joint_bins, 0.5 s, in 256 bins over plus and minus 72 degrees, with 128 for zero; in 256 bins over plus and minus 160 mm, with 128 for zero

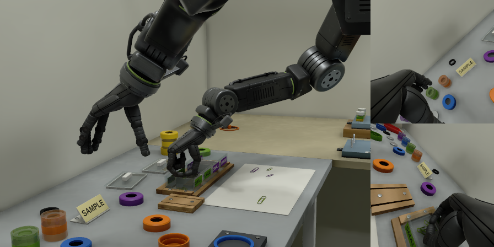R joints 24 26 -56 88 35 -42 16, 466 -28 28, -7 17 -98, 82 57 4, 0, tips 15 31 90, 16 46 92, 5 37 57, -9 35 51, -18 34 46. L joints 60 78 -90 125 30 -51 70, 439 301 182, 0 0 -100, -100 0 0, 81, tips 13 10 103, 18 -89 104, 3 -90 105, -11 -90 102, -24 -88 86. Torso joints 857. Camera 16 1004 385, 39 -90 -20, -92 -39 -3

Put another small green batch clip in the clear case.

104 128 138 156 89 112 162 19 128 123 129 127 135 129 128 128 130 128 128 129 128 128 129 128 128 128 128 128 128 128 255 128 128 128 128 128 128 128 128 128 128 128 128 128 128 128 128
